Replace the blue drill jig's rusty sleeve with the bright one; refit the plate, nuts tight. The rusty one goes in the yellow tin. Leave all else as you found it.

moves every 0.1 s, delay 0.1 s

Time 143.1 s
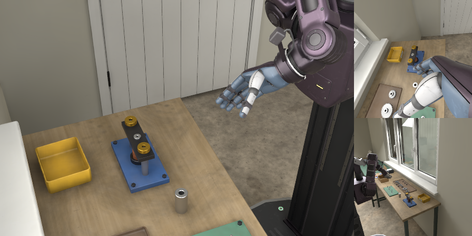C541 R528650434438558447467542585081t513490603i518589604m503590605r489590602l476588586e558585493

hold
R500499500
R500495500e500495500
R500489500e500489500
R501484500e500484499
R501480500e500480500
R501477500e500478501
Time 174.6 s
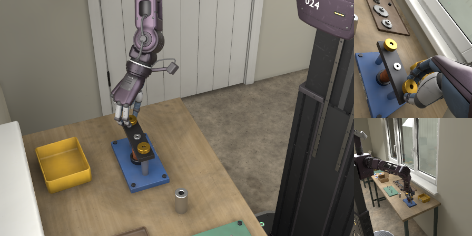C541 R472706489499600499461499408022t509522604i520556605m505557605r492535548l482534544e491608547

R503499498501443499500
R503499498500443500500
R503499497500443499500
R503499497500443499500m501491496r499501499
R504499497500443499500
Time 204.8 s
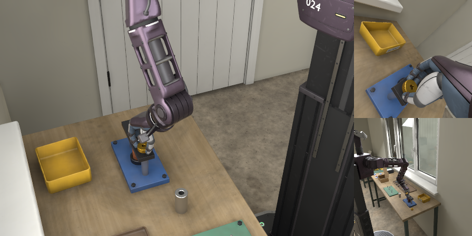C541 R481706464500600500425500567022t512522604i520556605m505557606r491536547l482535543e485606479

R502500501500443500500e490506540
R502499501500454500500e492505538
R502499501499475501500
hold
R501500500500499500500
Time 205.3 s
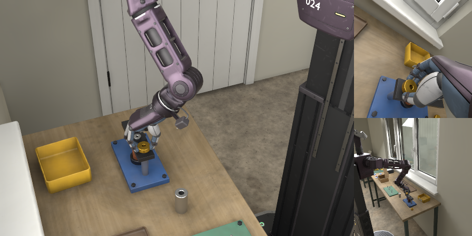C541 R482706464499600500400499499022t512522604i520556605m505557606r491536547l482535543e481608495

hold
hold
R501500500500501500500t500515496i499494499m500493498e500503503
R501500500500503500500t500501500i500499500m500499500e500506507
R501499500500507500500t500498500i500502500m500502500e500507508
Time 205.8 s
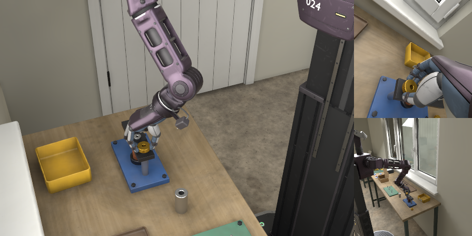C541 R482706464499600500400499499023t512522604i520556605m505558606r491536547l482535543e481608495

R501500500500513500500t500496500i500504500m500504500
R501500500500529500500t500493500i500508500m500508500r500500501l500500501e503506490
R501500499500546500500t500493500m500506500r500499503l500499503e505507481
R502500499500554500500t500496500m501503499l501497504e506502474
R502499499500556500500t500499500i499501500r500499505l500499503e506496472
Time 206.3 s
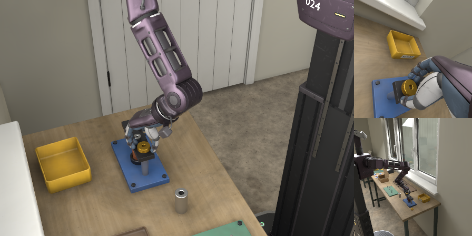C541 R482706465500600500418500557039t512513605i521564605m505565606r491535549l482534545e483612490

R501499500500557500500e506495474
R501499500501557500500r500500503l500500501e505499484
R501499500500556500500t501501500l501500501e504503490
R501499500500556500500r500500502l501500501
R502499500500556500500m500499500l500500501
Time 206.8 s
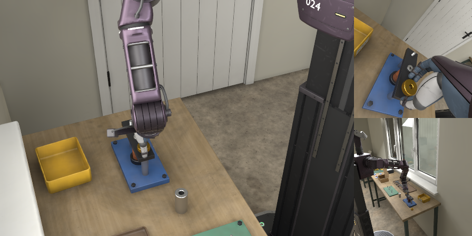C541 R482706464500600500508500600038t513514605i520564605m506565605r491534554l482533548e485612483

R502500501500556499500l500500501
R501500500500555499500r500500501l500500501
R501499500500555500500l500500501
R502499500500555500500
R502499501499556500500
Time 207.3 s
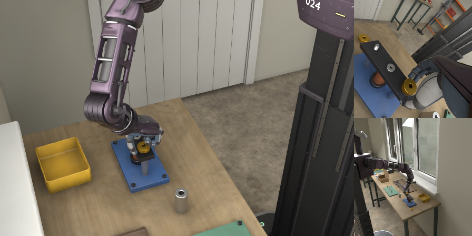C541 R482706464501600500590499544038t513514605i520564605m506564605r491534555l481533549e484618494

R502500501499555500500l501500501
R502500500500555500500
R501499500500555500500
R502499500499556500500
R502499500499556501500
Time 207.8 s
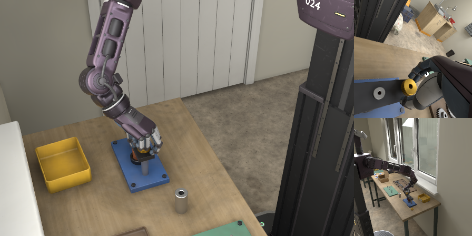C541 R481706464500600500584500446038t513514605i520564605m506564605r491534555l482533550e482616516

R502499500500556500500
R503499500500556500500
R504499498499556500500
R504498497498556500500e493478493
R501498497498556500500e495488491
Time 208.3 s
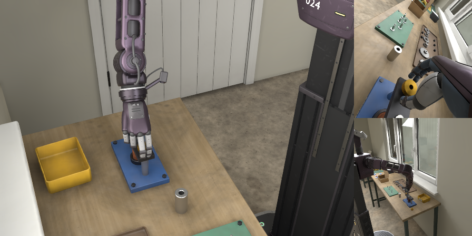C541 R482706464501600498497499400038t513514605i520564605m506564605r491534555l482533550e482608525

R499500500501556501500e502508503
R500501502501556500500e508525510
R501500503501556500500
R501500501501556500500
R501500499501556500500
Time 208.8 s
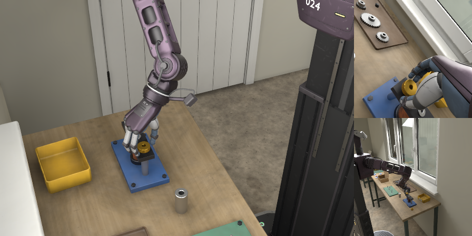C541 R482706465500600500413500451038t513514605i520564605m506564605r491534555l482533550e484617523

R501500498500555500500e501518465
R502501497500551500500e493494442
R500499497501547501500e491476430
R497497498501537502500e496478445
R498497498501520502500
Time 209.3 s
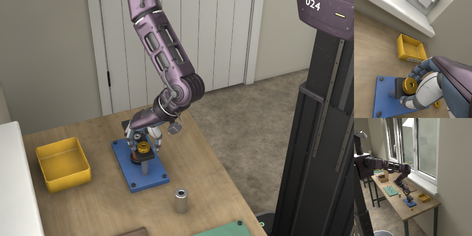C541 R482706464500600500406500534038t513514605i520564605m506564605r491534555l482533550e482615498

R500499499
hold
hold
Rt500511500i500489500m500490500
Rt500512500i500488500m500488500
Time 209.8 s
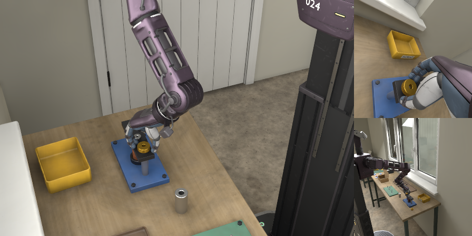C541 R482706464500600501408499539033t513516605i520562606m506562605r491534555l482533550e482614496

Rt500503500i500498500m500499500
Rt501509497i499497498m499496498r500500499l500500499
Rt502520493i499492497m499492496r500500497l500500498
Rt502525490i499488496m499488495
R501499500500489500500t502523491l501500498
R501499501500468500500t501524491i498487496m500487495r500500498l501500498e497498522
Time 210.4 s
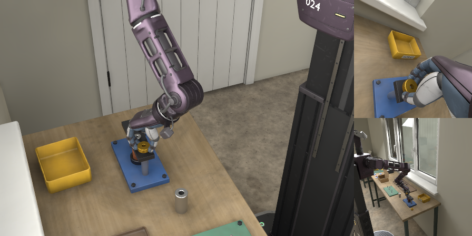C541 R482706464500600501407499537022t514523604i520557605m504558605r491534553l482533548e482614497

R501499500499451500500r500500498e497501544
R501499501499444500500r500500498l500500498e500502558
R501499500499442500500r500500498l500500498e505502562
R501499500500442500500e509501558
R500499500500441501500m500488496r500501498l500501498
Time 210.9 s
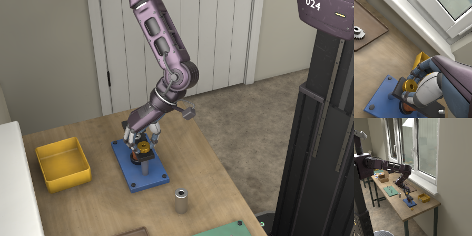C541 R482706464500600500408500460022t514523604i520557605m505557604r492534550l482533545e482615517

R500499499499441501500
R500499499499442500500
R500499499499442500500t500525491i499488497r500501498l500501499
R500499498500442500500
R500499498500443500500
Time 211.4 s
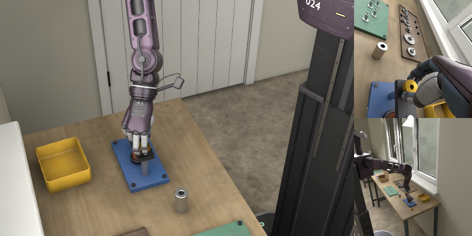C541 R482706465500600499490499400022t514522604i520556605m504557605r492535548l482535543e483609528

R500499498500442500500e497507477
R500499498500442500500
R500499498501442500500
R500499497500443500500e501514461
R501499497500443500500
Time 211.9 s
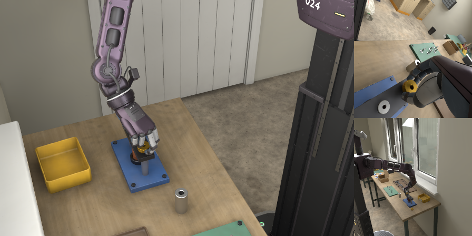C541 R482706465500600499587500451022t514522604i520556605m505557605r492535547l482535543e481613510

R501499498500443500500
R501499497501442500500
R502499497501442501500
R502499497500442501500
R502499498500443500500
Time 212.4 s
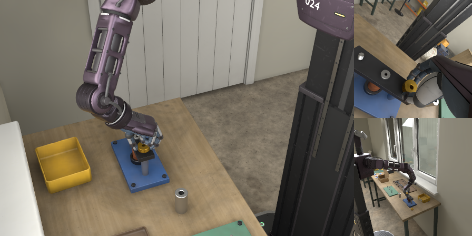C541 R481706465500600500587500550022t514522604i520556605m505557605r492535547l482535543e484615490

R503499498500442500500
R503499498500442500500t499525490r500501500e504486476
R503499498500442500500
R503499499501442500500
R503499500501443500500
